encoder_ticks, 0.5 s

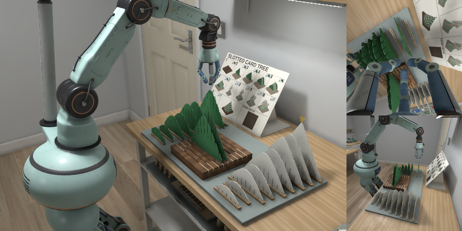R joints -3 29 76 -1 66 60, 565 30 234, 1 -1 -100, 56 -83 2, 19, tips 0 -18 147, 15 9 147, -15 9 147. Torso joints 268. Base. Camera -307 -1213 797, 43 79 -43, 86 -50 -5
2009,2380,2910,2032,2800,2731,19,0,-18,147,15,9,147,-15,9,147,268,0,0,2048

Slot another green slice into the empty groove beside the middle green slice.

1999,2423,2884,2046,2787,2780,19,0,-18,147,15,9,147,-15,9,147,268,0,0,2048
